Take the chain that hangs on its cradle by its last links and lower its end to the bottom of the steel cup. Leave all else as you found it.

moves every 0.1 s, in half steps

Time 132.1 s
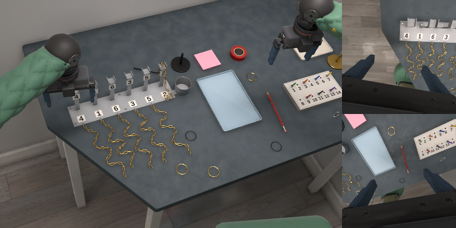C557 R617747459500600500598500521110e722712390 L457766422500600500598500521110e384729320

R500498498 L500498498500500500460
L509498507498500500460
L522496520496498500460
L541496539494496498460
L558498557492494497468
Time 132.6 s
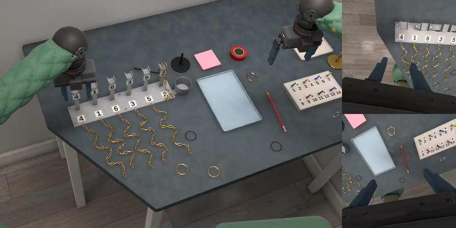C557 R617747459500600500598500521110e722712391 L462766428501600496597500523043e386727327

L567498566490494497500e554478599
L573496570490494497500e562478603
L573494570490494497500e564482599
L573496570490494497500e570488602
L571496570490494497500e572492596
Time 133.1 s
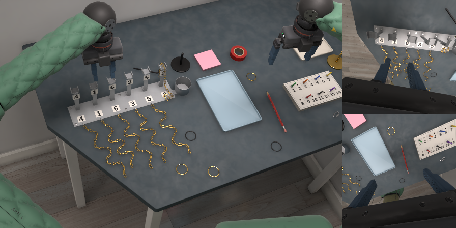C557 R617748459500600500598500521110e722712391 L480765447504599487596500528040e400721351

L572496572490494495500e578494597
L572496572490494495500
L570498572490494497500
L569498570490494497500
L571496570490494495500e592508584
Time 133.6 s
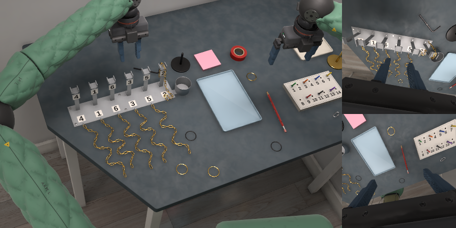C557 R617748459500600500598500521110e722712390 L499765467509597477594499534040e419720373

L571498570490494495500e598510582
L571500570490494497500e604516581
L569514568490494497500e604526577
L565530561488494495500e603534572
L551546544488496495500
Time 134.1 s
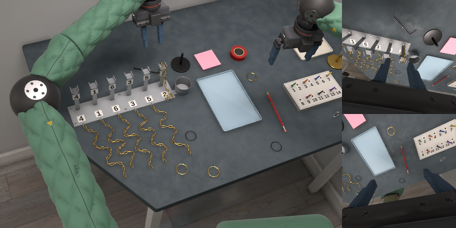C557 R617748459500600500598500521110e722712390 L516769486514593467592500539040e442723392

L532556523492498497500
L511548507496498498500
L502522498
L498502498500500500500
hold
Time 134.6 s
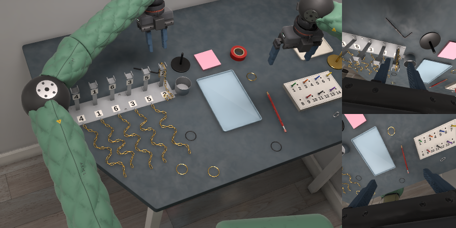C557 R617747459500600500598500521110e722711390 L519778488515592464592500540040e447729396

hold
L498508494
L501524486
L504544476e496526504
L509562469e492534503
